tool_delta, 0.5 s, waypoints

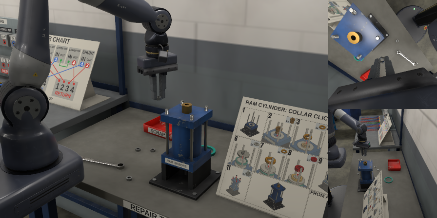R -23 395 1135, 0 100 -1, -87 0 -49, 16. Base. Camera 665, -1 36 93, 100 2 0

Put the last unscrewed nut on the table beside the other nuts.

R362536609500499566496 B500500500
